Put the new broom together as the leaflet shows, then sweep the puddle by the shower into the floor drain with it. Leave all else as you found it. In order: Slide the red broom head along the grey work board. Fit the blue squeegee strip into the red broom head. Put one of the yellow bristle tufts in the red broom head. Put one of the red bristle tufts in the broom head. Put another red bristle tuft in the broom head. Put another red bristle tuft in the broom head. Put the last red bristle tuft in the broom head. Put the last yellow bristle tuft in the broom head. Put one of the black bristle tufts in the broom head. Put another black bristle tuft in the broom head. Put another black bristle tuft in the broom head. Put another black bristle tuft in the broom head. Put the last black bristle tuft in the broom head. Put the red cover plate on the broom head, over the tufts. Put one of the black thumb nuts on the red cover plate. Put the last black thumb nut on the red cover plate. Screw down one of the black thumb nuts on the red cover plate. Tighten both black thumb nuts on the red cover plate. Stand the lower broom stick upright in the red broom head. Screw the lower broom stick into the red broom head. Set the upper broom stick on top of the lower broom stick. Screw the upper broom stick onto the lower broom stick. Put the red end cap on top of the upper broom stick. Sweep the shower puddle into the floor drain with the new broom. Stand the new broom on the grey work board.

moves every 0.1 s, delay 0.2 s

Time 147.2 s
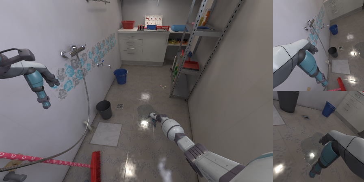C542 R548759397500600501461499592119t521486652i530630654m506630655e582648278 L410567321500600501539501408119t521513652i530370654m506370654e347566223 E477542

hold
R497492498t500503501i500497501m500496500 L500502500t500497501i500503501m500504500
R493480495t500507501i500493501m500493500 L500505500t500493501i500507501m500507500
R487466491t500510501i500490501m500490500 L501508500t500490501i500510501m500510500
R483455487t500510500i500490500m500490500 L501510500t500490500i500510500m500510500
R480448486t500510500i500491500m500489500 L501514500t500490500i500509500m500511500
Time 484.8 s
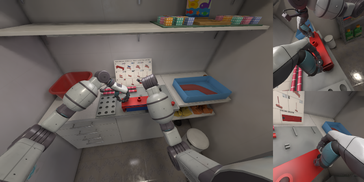C542 R538642388500600501570500571044t521525653i530591655m506588654e561653284 L473641378500600501401500484026t521468653i531416655m506428653e384616289 E492542

Ri500497500 Lm500498500
R500500499500495500500i500499500 L500500500500492500500t500498500i500501500
R499501498500484500500t500504500i500497500m500499500 L500500500500477500500m500501500
R499501497500473500500t500506499i500496499m500498499 L501500499500462500500e498521477
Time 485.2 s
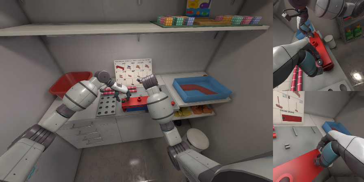C542 R538642388500600501570500571040t521529653i530590655m506588654e561653284 L473641378500600501401500484041t521473653i530412655m506412654e384616289 E492542

R500501497499466500500t500506499i500496499m500497499 L502499499500453500500e508532474
R502501498499464500500t500505499i500497499m500497500 L502500499500449500500
R503500499500462501500t498494501i500502501m500502501 L501499501501448501500e518527483
R503500499500461501500t495493501 L500499502501446501500
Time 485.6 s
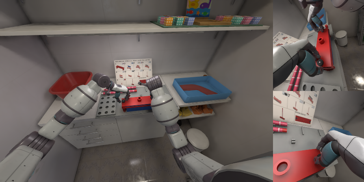C542 R538642388500600500545500589032t523533652i530586654m506586653e570654281 L473641377500600499418500442039t521472653i530413654m506413654e384623282 E492542

R504500499500460501500t494492501 L501499501501444501500
R504500499500459501500t494495500 L501500500501442502500
R505499500499460502500 L501499500501444502500e545515515
R504499501499463502500t494500500 L501499500500449502500
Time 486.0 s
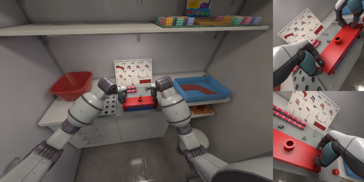C542 R537642387501600500493500600039t525529653i530588655m506588654e585652279 L473641378501600499479499402039t521472653i530413654m506413654e394634277 E492542

R503499501500475502500t494502500i501494499 L500499501500466502500
Rt493505499i501492499 L500500500500485502500
Rt493507499i501489498
Rt492509498i502487498 Lt501497500
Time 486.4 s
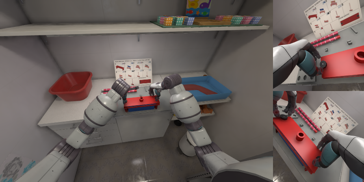C542 R538642387501600500449500586050t524521654i529595656m506588654e597646280 L472641377502600500544499410040t521474653i530413654m506413654e410639281 E492542

Rt495507498i500497499
Rt498506499i500502501
hold
Rt500503500 L502501501
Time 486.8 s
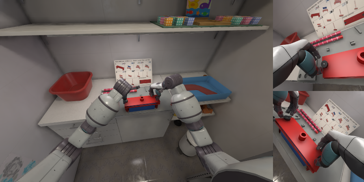C542 R538642387500600500447500585037t517529653i530584654m506588654e598646280 L472641378500600500547500412038t521471653i530413654m506413654e411639282 E492542

Rt501502500i500501500 L502501502e499498503
Rt502501500
Rt503499500 Lt501500500
Rt503498500
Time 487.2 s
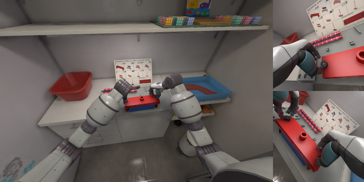C542 R538642387500600500446500584036t518531653i530587655m506588654e598646280 L473641378500600500547500412038t521471653i530413654m506413654e411638283 E492542

Rt502497500
hold
Lt501501501i500498501
Lt500510502i498487503m500510495
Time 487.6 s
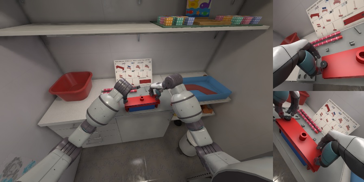C542 R538642387500600500446500584039t521529653i530587655m506588654e598646280 L473641378500600500547500412038t521472653i530413654m506413654e411638283 E492542

Lt501521502i495474502m501523475
Lt500534499i493466498m502531453
Lt501528498i494474496m502520451
Lt500520497i496485496m501505472
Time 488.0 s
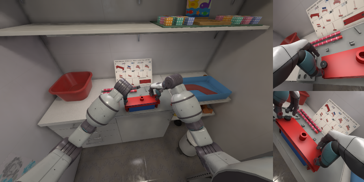C542 R538642387500600500446500584039t521528653i530587655m506588654e598646280 L473641378500600500547500412061t521493655i525385657m507439626e411638283 E492542

Lt500509498m501502489
Li500498499m501501494
hold
R501500500 L500500500500501500500t500493501i500503501
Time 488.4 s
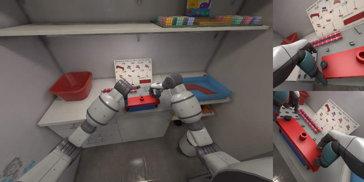C542 R538642387500600500446500584039t521528653i530587655m506588654e598646280 L473641378500600500547500412084t521513652i521371653m508446597e411638283 E492542

R502500498 L500500499500503500500t500490501i499506502
R503500497 L501500499500505500500t500488501i500509502
R504500497 L502500499500507500500t500489500i500511501
R504500498 L503500499500509500500t500489500i500510500
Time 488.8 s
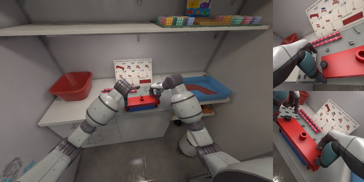C542 R539642386500600500446500584039t521528653i530587655m506588654e598646279 L473641378500600500544500410071t521503653i521377655m509446593e410638282 E492542

R504500498 L504500499500511500500t500489500i500510500
R504500499 L504500499500512500500t500489500i500510500
R505499500 L504500500500512499500t500489500i500510500
R505500501 L503500500500512499500t500490500i500510500
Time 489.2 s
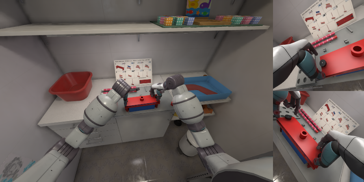C542 R541642385500600500446500584039t521528653i530588655m506588654e600646278 L475641377499600500530500405050t521489653i521391655m509446593e407637281 E492542

R504500501 L504501499500512500500t500491500i500510500
R504500501 L504500499500512500500t500492500i500510500
R504499502 L504500499500512499500t500491500i501510500
R504500502 L503500499500512499500t500499499i500504499
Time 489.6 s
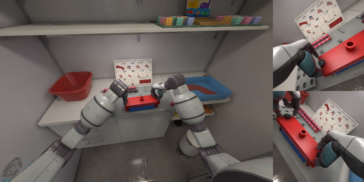C542 R542642385500600500446500584039t521528653i530588655m506588654e600646278 L476641377499600500516500401034t521478653i521403655m509446593e404637281 E492542

R503500503500499500500 L503500499500510499500t501488497i502515497m500500497
R503500502 L503500499500508500500t500501500i500504500m500499500
R504500503 L502500500500506500500t500499501
R504501502 Lt500494499i501506499m499500500
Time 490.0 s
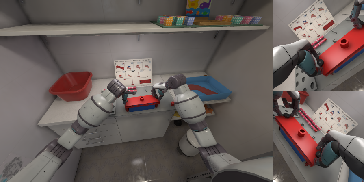C542 R544642386500600500446500584039t521528653i530588655m506588654e601645279 L478641377500600500501500400018t522469652i523416653m509446591e400635280 E492542

L500500500t500501500i500499500m500500501
Lt500502501m500500501
hold
hold
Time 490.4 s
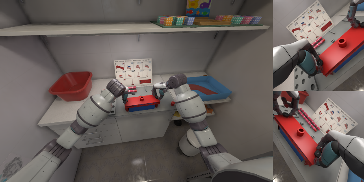C542 R545642387500600500446500584039t521528653i530588655m506588654e602645279 L478641377500600500496500400017t522469652i523417654m509446592e399635280 E492542

hold
hold
L499500499
Le496497500
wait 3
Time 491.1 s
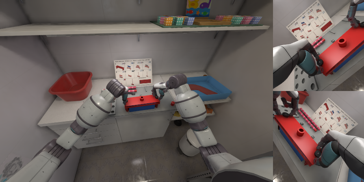C542 R545642387500600500446500584039t521528653i530588655m506588654e602645279 L478641377500600500496500400021t521471654i523414654m509445593e398634280 E492542

R500501500t500501500i500498500m500498500
R499501499t500504500i500494500m500495500
R499501499m500495500 L500499500
Rt500504500i500494500m500495500
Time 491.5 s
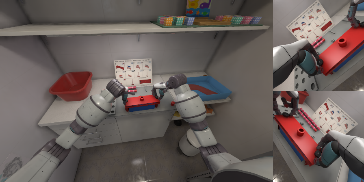C542 R545642387500600500446500584038t521528653i530587655m506587654e602645279 L478641377500600500496500400021t521471654i523414654m509445593e398634280 E492542

Rt500503500i500494500m500495500
Rt500503500i500494500m500495500
Rt500503500i500499499m500495500
Rt500503500m500495500
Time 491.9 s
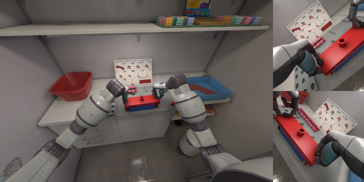C542 R545642387500600500446500584026t521533653i530580655m506580655e602645279 L478641377500600500496500400021t521471654i523414654m509445593e398634280 E492542

Rt500504500m500495500
Rt500502499i500496499m500499499 Lt500495499i500502500
Rt501508498i500491498m500498498 Lt500493499i500504500
Rt501514496i499487497m501496497 Lt500494500
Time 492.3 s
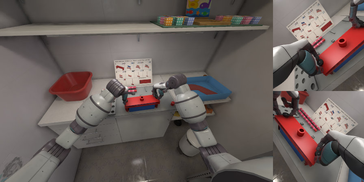C542 R545642387500600500446500584022t522536653i530580654m506576655e602645279 L478641377500600500496500400021t521471654i523414654m509445593e398634280 E492542

Rt501515496m501495498 Li500504500
Rt501515496i499488497m500495498 Lt500497500i501504500
Lt500496500
Lt500499500i500501500
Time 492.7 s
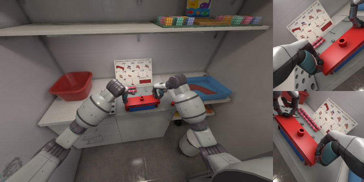C542 R545642387500600500446500584019t522537653i530578654m506576654e602645279 L478641377500600500496500400013t522465653i523418655m509445593e398634280 E492542

Lt500496499i500504499m500500498
Lt501492498i501508498m500501496
hold
R501500500499500499500 Lt500492498i501508498m500500496
Lm500500496
Lm500500496
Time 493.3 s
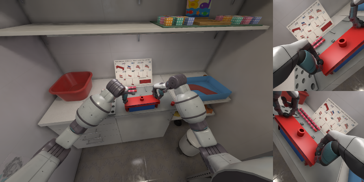C542 R545642387500600500446499584019t521537653i530578655m505575654e602645278 L478641377500600500496500400010t522463653i523419655m509446590e398634280 E492542

Lm500500496
hold
Lm500500496
hold
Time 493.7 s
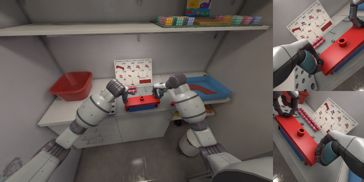C542 R545642387500600500446500584019t521537653i530578655m505575654e602645279 L478641377500600500496500400010t522463653i523420655m509446585e399634280 E492542

Lm500499497
hold
hold
Lt501496499i501504499m500501502
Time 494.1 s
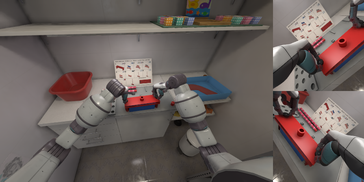C542 R545642387500600500446500584019t522537653i530578655m505575654e602645279 L478641377500600500496500400011t522463653i523420655m509445580e399634280 E492542

Lt500504500i500496500m500501504
Lt500505500i500495500
Lm500500503
Lm500500503
Lm500500503
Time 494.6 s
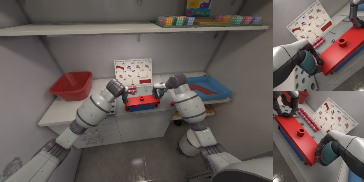C542 R545642387500600500446500584019t522537653i530578655m505575654e602645279 L478641377500600500496500400016t521467653i523416655m509446583e399634280 E492542

Lt500499500i500501500
Lt500495499i500505499m500500502
Lt501490499i501510499
Lt501487498i501512498
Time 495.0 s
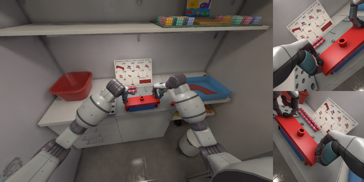C542 R545642387500600500446500584019t521537653i530578655m505575654e602645279 L478641377500600500496500400017t521467653i523415655m509446587e399634280 E492542

Lt499489498i502511498
Lt498490498i503510498m500499501
Lt496489498i504511498
Lt495489498i505511497
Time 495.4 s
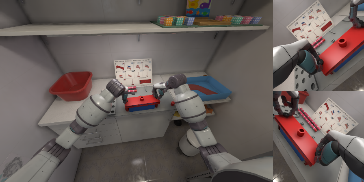C542 R545642387500600500446500584019t522537653i530578655m505575654e602645279 L478641377500600500496500400010t521463653i524420655m509446588e398634280 E492542

Lt495488498i506512497
Lt495487498i505513497
Lt496486498i504514497
Lt497486499i502515497
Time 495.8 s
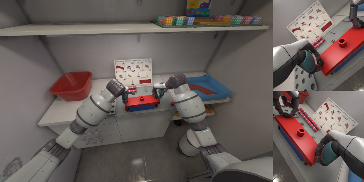C542 R545642387500600500446500584019t522537653i530578655m505575654e602645279 L478641377500600500497500400006t513459653i533421655m509445589e399634280 E492542

Li500515497
Lt495499500i502505499
Lt494503500i504502499m500500501
Lt495504500i503500499
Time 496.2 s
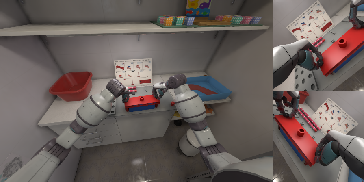C542 R544642387500600500446500584019t522537653i530578655m505575654e602645279 L478641377500600500496500400000t507454653i539424656m509445589e399634280 E492542

Lt501506499i499497499
Rt500515496m501496499 Lt509508500i491493500
Lt516510500i485492500
Lt516508500i485495500
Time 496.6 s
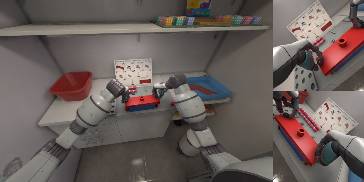C542 R545642387500600500446500584019t521537653i530578655m505575654e602645279 L478641377500600500496500400007t506460653i539420655m509445590e398634280 E492542

Lt510501499i490501499
Lt505493499i496508499
Lt502488498i500512498
Lt499489498i501512498
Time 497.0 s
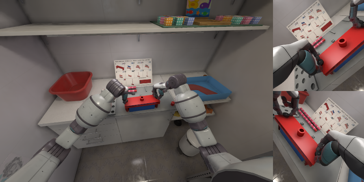C542 R545642387500600500446500584019t521537653i530578655m506575654e602645279 L478641377500600500496500400014t521466653i524417654m509445590e398634280 E492542

Li502511498
Lt497490498i503511498
Lt496489498i505511497
Lt495488498i506512497
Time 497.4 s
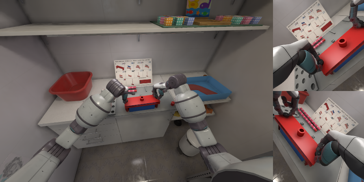C542 R545642387500600500446500584019t521537653i530578655m506575654e602645279 L478641377500600500496500400010t520462653i524420655m509445590e398634280 E492542

Lt495488498i506513497
Lt496487498i505514497
Lt498487499i504515497
Lt500488499i502515497
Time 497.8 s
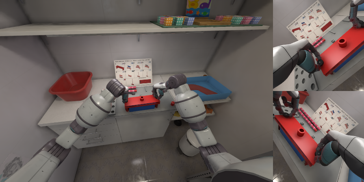C542 R545642387500600500446500584019t521537653i530578655m506575654e602645279 L478641377500600500497500400005t512458653i532421655m509445590e399634280 E492542

Lt496499500i503505499
Lt495502500i503502499
Lt494504500i503500499
Lt498505500i500498499
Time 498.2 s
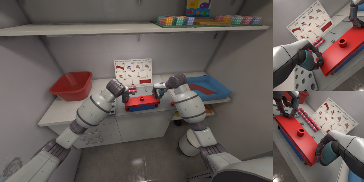C542 R545642387500600500446500584019t521537653i530578655m506575654e602645279 L478641377500600500497500400000t505454653i540425655m509445590e399634280 E492542

Lt506508500i494494499
Lt514510500i487492500
Lt517509500i484493500
Lt512504500i488498500
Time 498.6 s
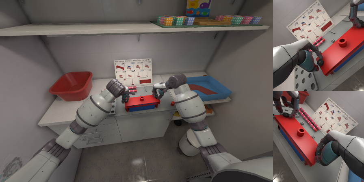C542 R545642387500600500446500584019t521537653i530578655m506575654e602645279 L478641377500600500496500400010t509462653i535419654m509445590e398634280 E492542

R500501500500500500500 Lt506496499i494504499
Lt503490499i499510499
Lt502488498i501512498
Lt499490498
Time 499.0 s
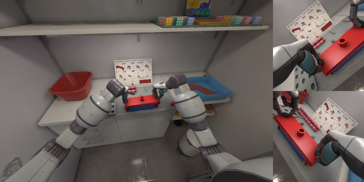C542 R545642387500600500446500584019t521537653i530578655m506575654e602645279 L478641377500600500496500400012t521464653i523419654m509445590e398634280 E492542

Lt498490498i503509498
Lt497490498i504509498
Lt496489498i506510498
Lt496488498i506511497
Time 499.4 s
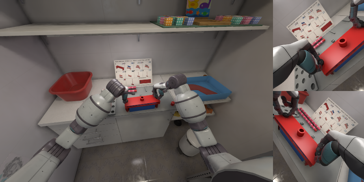C542 R545642387500600500446500584019t521537653i530578655m506575654e602645279 L478641377500600500496500400008t518462653i526421654m509445590e398634280 E492542

Lt496487498i506512497
Lt497487498i504513497
Lt498488499i502513497
Lt500490499i500513497
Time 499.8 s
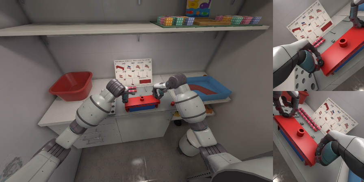C542 R545642387500600500446500584019t521537653i530578655m506575654e602645279 L478641377500600500497500400000t510455652i535424654m509445590e398634280 E492542

Lt495502501i503502500
L500501499t494505501i504499500
Lt496507501i503497500
Lt502508500i498494500
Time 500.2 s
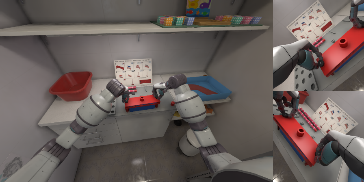C542 R545642387500600500446500584019t521537653i530578655m506575654e602645279 L478641377500600500497500400000t505453653i540427655m509445590e398634280 E492542

Lt510509500i490491500
Lt516509500i485491500
Lt515506500i486496500
Lt509500499i492502499
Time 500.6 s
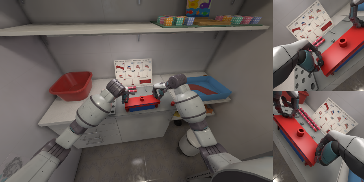C542 R545642387500600500446500584019t521537653i530578655m506575654e602645279 L478641377500600500496500400011t509463654i535418655m509445590e398634280 E492542

Lt504492498i497509499
Lt502488498i500512498
Rt502516495 Lt500488498i501510498
Lt499490498i502508498
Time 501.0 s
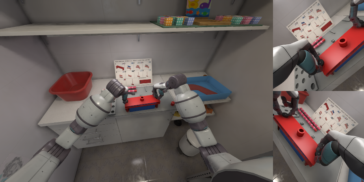C542 R545642387500600500446500584019t521537653i530578655m506575654e602645279 L478641377500600500496500400010t520463653i524422654m509445590e398634280 E492542

Lt498489498i503508498
Lt497489498i505508498
Lt496488498i506509498
Lt496487498i506511498
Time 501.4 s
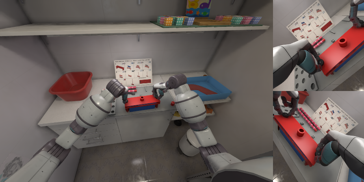C542 R545642387500600500446500584019t521537653i530578655m506575654e602645279 L478641377500600500496500400008t517462653i525422654m509445590e398634280 E492542

Lt497487498i505512497
Lt498488499i503512498
Lt500489499i501512497
Lt496500501i503502500
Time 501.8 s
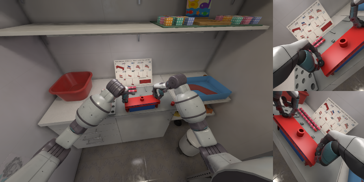C542 R545642387500600500446500584019t521537653i530578655m506575654e602645279 L478641377500600500497500400000t508454653i536426655m509445590e398634280 E492542

Lt495504501i505499500
Lt495505500i505497500
Lt499506500i501495500
Lt507509500i493492500
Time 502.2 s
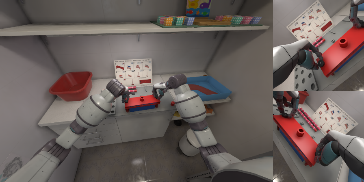C542 R545642387500600500446500584019t521537653i530578655m506575654e602645279 L478641377500600500496500400000t503456654i541426655m509445590e398634280 E492542

Lt514510500i486491500
Lt516508500i484493500
Lt511502499i489499499
Lt506495499i495506499
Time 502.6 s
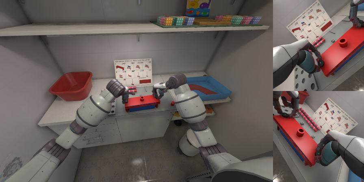C542 R545642387500600500446500584019t521537653i530578655m506575654e602645279 L478641377500600500496500400013t513465654i531417655m509445590e398634280 E492542

Lt504489498i500511498
Lt503487498i501511499
Lt500489498i502508499
Lt499490498i503507498
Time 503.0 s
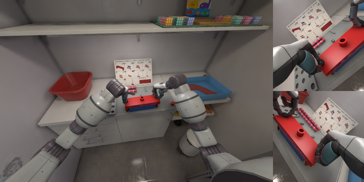C542 R545642387500600500446500584019t521537653i530578655m506575654e602645279 L477641377500600500496500400009t520463653i524423654m509445590e398634280 E492542

Lt498489498i504507498
Lt497488498i505508498
Lt497487498i506509498
Lt497487498i506510498
